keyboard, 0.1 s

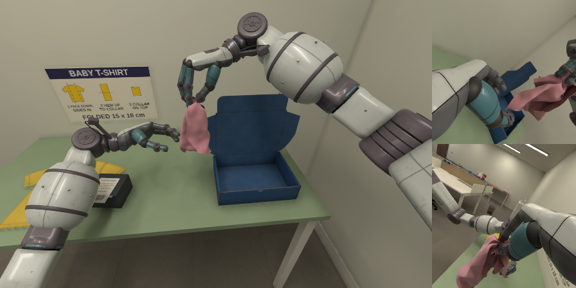R -70 210 520, -34 92 -19, -90 -37 -22, 0, tips 21 47 153, 32 65 155, 4 62 155. L -164 367 542, 94 18 -31, -31 -1 -95, 59, tips 22 -19 153, 30 -98 155, 6 -98 155. Base. Head -5 35. Camera 1381, 0 57 82, 100 0 0

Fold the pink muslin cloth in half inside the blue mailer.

L> d6 f1 s1
